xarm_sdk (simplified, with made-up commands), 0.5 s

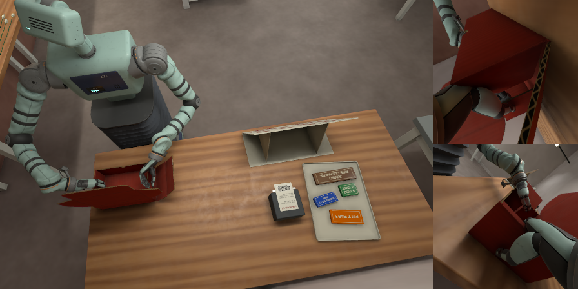R 452 -126 26, 1 16 -99, 7 98 16, 3, tips 13 32 103, 21 48 104, 3 49 104. L 496 117 59, 91 11 -40, -18 98 -12, 0, tips 13 -33 104, 17 -42 105, 4 -44 105. Base. Camera 821 407 1053, -43 3 -90, 16 99 -4
right.set_servo_cartesian([452.2, -125.7, 25.8, 170.5, -0.1, 175.9])
right.set_gripper_position(36)
right.move_thumb(13.5, 32.3, 102.9)
right.move_index(20.9, 47.6, 104.2)
right.move_middle(3.4, 49.0, 104.1)
left.set_servo_cartesian([496.3, 116.9, 59.1, -162.7, 65.2, -153.9])
left.set_gripper_position(0)
left.move_thumb(12.9, -33.0, 104.2)
left.move_index(17.4, -41.8, 104.8)
left.move_middle(3.9, -44.1, 105.4)
base.move(0.0, 0.0, 0.0)

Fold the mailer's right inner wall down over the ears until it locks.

right.set_servo_cartesian([452.5, -125.5, 6.4, 170.9, -0.3, 176.0])
right.set_gripper_position(0)
right.move_thumb(15.7, 53.5, 92.8)
right.move_index(16.9, 34.2, 98.1)
right.move_middle(3.6, 42.0, 101.0)
left.set_servo_cartesian([498.0, 117.6, 54.4, -161.7, 66.3, -152.6])
left.move_thumb(21.0, -61.7, 88.7)
left.move_index(15.9, -25.0, 95.7)
left.move_middle(4.3, -30.0, 96.4)
base.move(0.0, -0.1, 0.0)
